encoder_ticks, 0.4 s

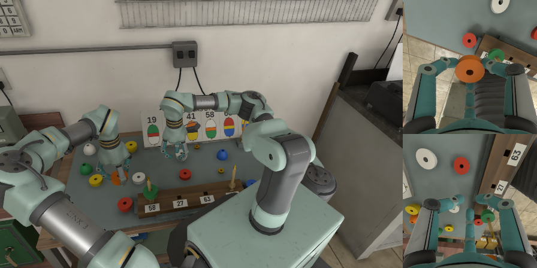R joints 94 24 -85 93 -126 118 74, 515 -86 195, 0 0 -100, -72 69 0, 27, tips 0 -21 146, 19 11 146, -18 11 146. L joints 119 29 -117 97 -93 90 -30, 505 147 225, 0 0 -100, 45 -89 0, 48, tips 0 32 146, 27 -16 146, -28 -16 146. Torso joints 288. Base. Camera -112 277 890, 61 -48 -63, -59 -80 3
3122,2316,1077,3107,616,3391,2886,27,0,-21,146,19,11,146,-18,11,146,3398,2374,717,3157,988,3076,1708,48,0,32,146,27,-16,146,-28,-16,146,288,0,0,2048

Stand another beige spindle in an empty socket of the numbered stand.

3169,2462,1027,3099,655,3374,2644,5,0,-18,145,14,9,145,-14,9,145,3380,2275,771,3181,996,3060,1845,33,0,13,139,2,-3,135,-3,-3,135,288,0,0,2048
